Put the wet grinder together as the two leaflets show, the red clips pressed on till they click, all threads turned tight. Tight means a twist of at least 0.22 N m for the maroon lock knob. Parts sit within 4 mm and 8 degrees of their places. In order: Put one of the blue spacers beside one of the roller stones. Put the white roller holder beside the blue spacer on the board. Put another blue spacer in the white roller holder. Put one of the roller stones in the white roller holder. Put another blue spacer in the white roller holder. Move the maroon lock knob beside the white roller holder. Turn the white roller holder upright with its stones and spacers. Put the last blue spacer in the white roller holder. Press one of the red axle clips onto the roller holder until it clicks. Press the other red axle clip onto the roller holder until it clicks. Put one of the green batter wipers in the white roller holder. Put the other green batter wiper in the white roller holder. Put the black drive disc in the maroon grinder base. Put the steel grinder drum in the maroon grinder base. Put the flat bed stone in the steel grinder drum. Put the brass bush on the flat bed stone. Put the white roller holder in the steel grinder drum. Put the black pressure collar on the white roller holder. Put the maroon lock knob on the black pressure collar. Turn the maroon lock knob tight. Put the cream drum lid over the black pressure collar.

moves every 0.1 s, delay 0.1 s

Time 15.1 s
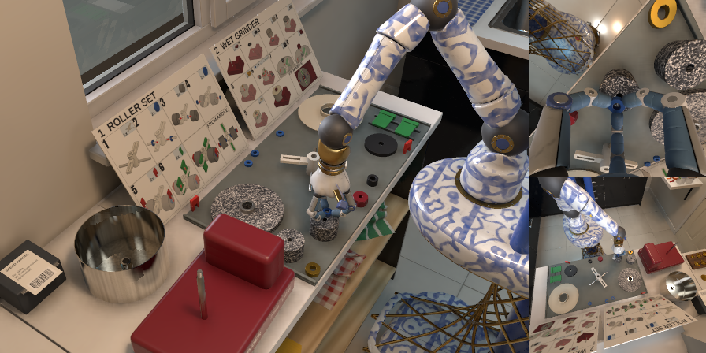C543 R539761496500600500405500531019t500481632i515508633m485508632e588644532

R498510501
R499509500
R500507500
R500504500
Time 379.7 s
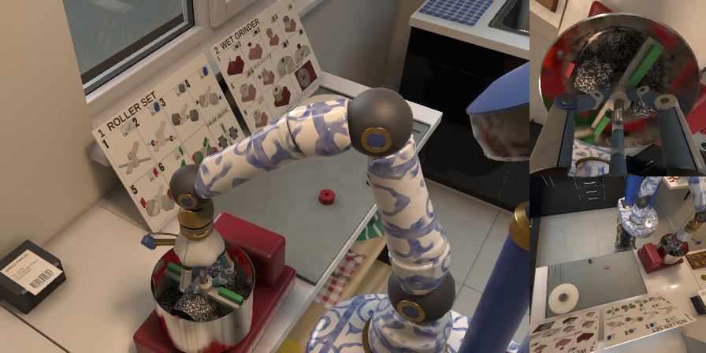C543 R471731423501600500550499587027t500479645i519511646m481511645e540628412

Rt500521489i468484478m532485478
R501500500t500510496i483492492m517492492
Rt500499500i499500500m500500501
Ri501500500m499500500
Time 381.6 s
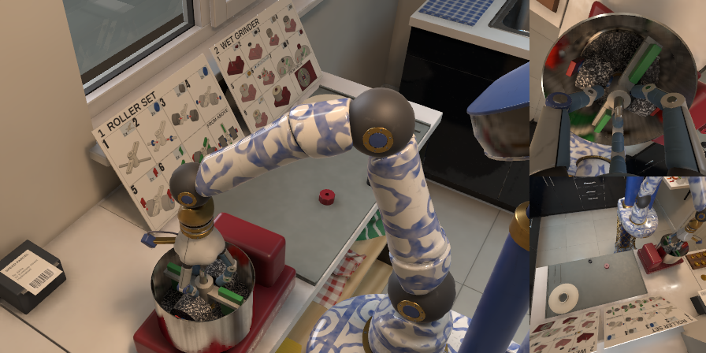C543 R471729423501600500550499587046t500469646i527515646m474516646e540628412

R500460500
R501452502
R504452506
R516469519500499499500
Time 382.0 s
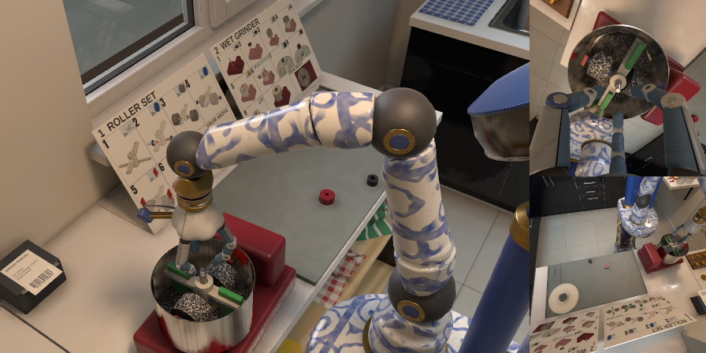C543 R472711423500600500550499587046t500469646i527515646m474516646e546625409

R528488533500498499500
R535500540
R537505541500498500500
R537507541
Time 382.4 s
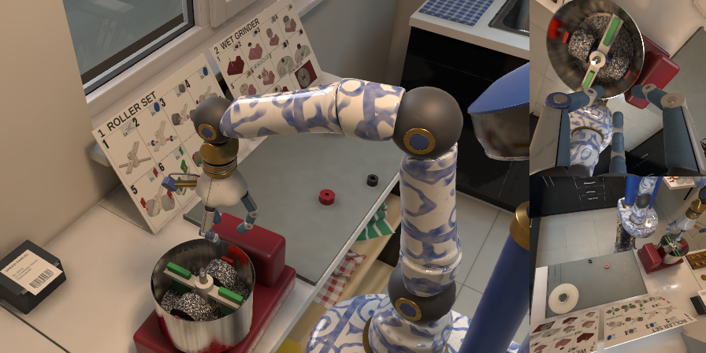C543 R486707439500600500547500588046t500469646i527515646m474516646e556623406

R536507541500498499500
R536507542500498499500
R536507541501498500500
R537506541501498500500
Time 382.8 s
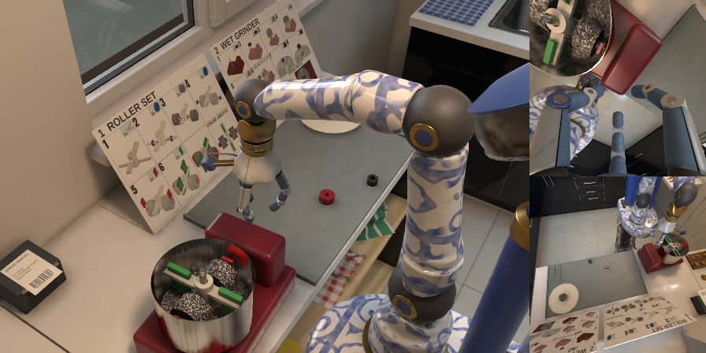C543 R501710457500600500545500589046t500469646i527515646m474516646e559623407

R537506540501498499500
R536507541501498499500
R536507541500498500500
R536507541500498500500
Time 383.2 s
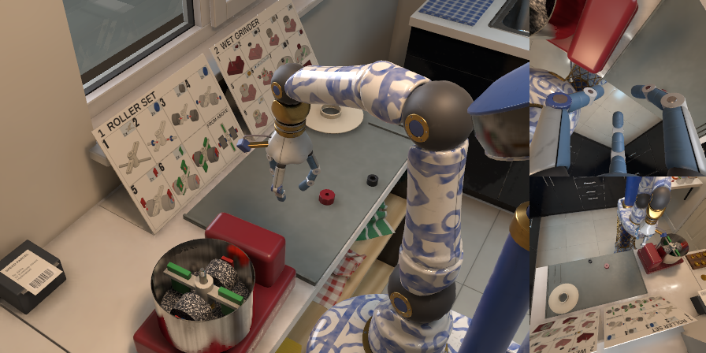C543 R517713474500600499542500591046t500469646i527515646m474516646e559623412

R536506541501498500500
R536507541501498499500
R536507541501498499500
R536507541501498500500
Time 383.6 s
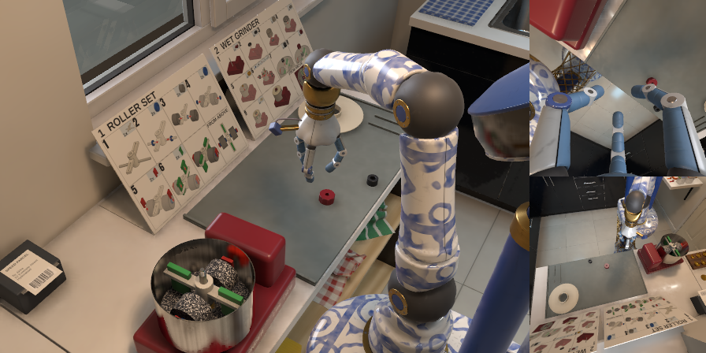C543 R532716492501600500539500592046t500469646i527515646m474516646e557625421

R536506541501498500500
R537507541
R536507541501498499500
R536507540500498500500
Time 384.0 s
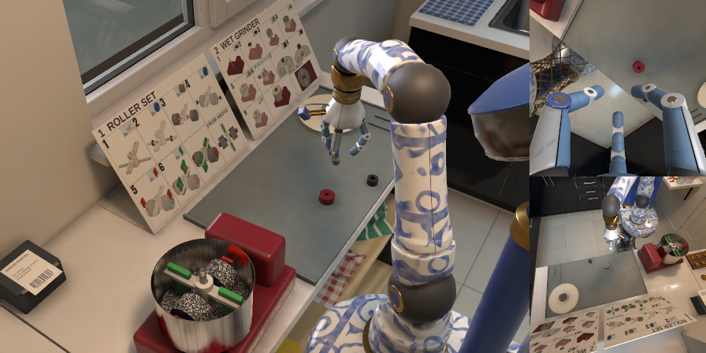C543 R546719507500600500537500593046t500469646i527515646m474516646e557629430

R536507540500498500500
R536507541501498500500
R536508541501498500500
R535512539501498500500
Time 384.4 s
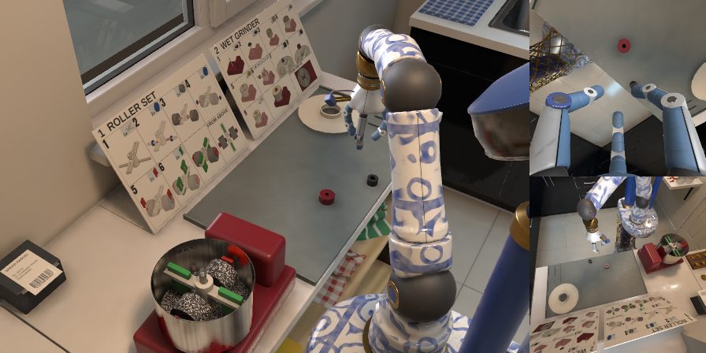C543 R563722527500600499534501594046t500469646i527515646m474516646e560639450

R532519537501498500500
R526531529
R518543520
R509550510
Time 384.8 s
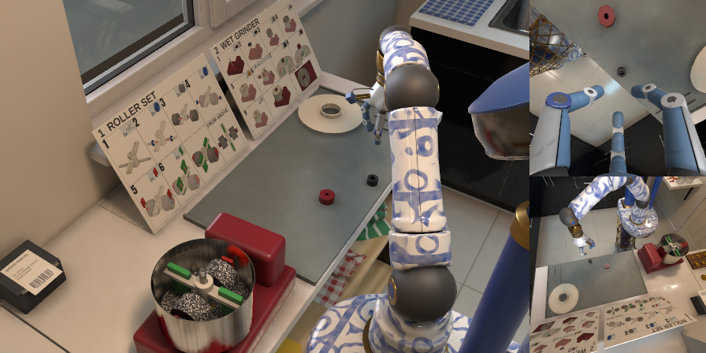C543 R575734539500600499532501595046t500469646i527515646m474516646e565651463

R502553504
R499550500501499499500
R499544499e503513510
R499531499501500500500e504510507
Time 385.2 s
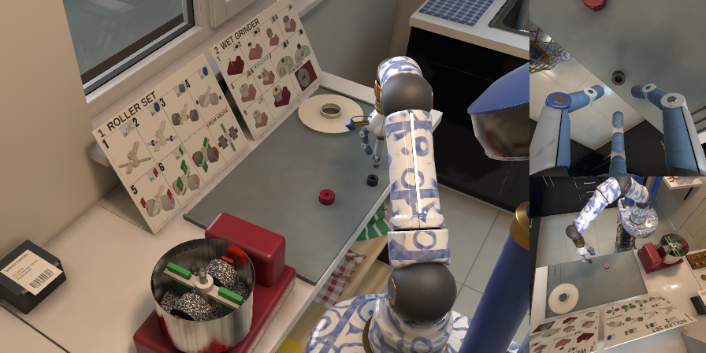C543 R576756541501600499531500595046t500469646i527515646m474516646e565658469

R500519499
R499510499
R499505500
R500502500
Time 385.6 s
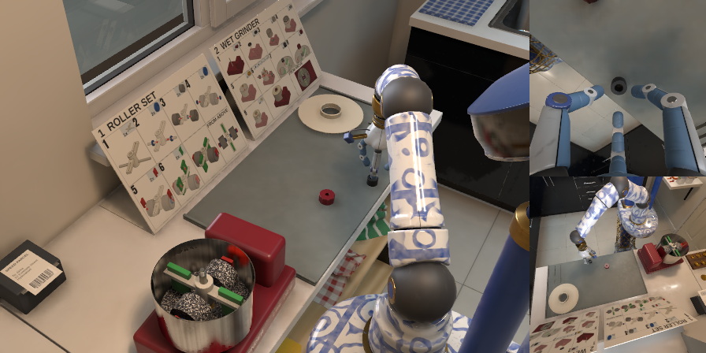C543 R576761541501600500532500595046t500469646i527515646m474516646e566660470

hold
hold
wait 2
R498505500
R497510500
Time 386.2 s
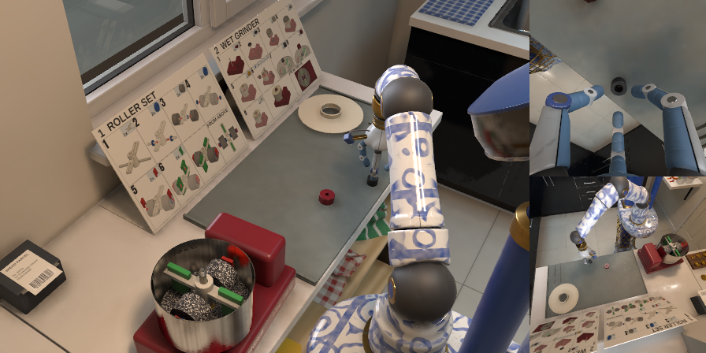C543 R576762541501600500532500595046t500469646i527515646m474516646e566660470

R497516500
R499518500
R500515500500500501500
R500510499
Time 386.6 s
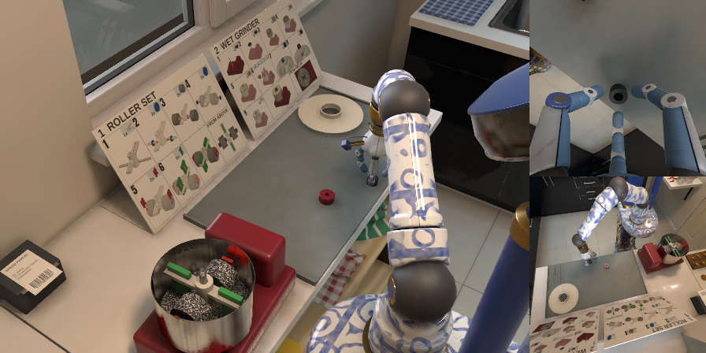C543 R575768541500600500532500595046t500469646i527515646m474516646e566664473

R500505499
R500502500
hold
R500500500
